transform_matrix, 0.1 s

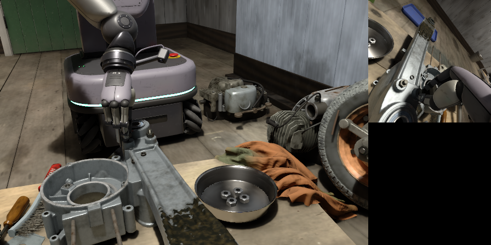R 535 -100 214, 0 0 -100, 93 -36 0, 3, tips 13 27 104, 13 49 106, 6 36 55, -8 34 50. Camera 1096 -178 465, -87 30 -39, 34 94 -4
matrix: 0.363 0.932 0.001 0.535 0.932 -0.363 0.001 -0.100 0.001 0.000 -1.000 0.214; gripper: 0.003; thumb: 0.013 0.027 0.104; index: 0.013 0.049 0.106; middle: 0.006 0.036 0.055; ring: -0.008 0.034 0.050

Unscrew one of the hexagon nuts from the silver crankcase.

matrix: -0.279 0.960 -0.001 0.535 0.960 0.279 0.003 -0.101 0.003 0.000 -1.000 0.214; gripper: 0.000; thumb: 0.013 0.035 0.102; index: 0.014 0.042 0.103; middle: 0.006 0.037 0.055; ring: -0.008 0.034 0.049
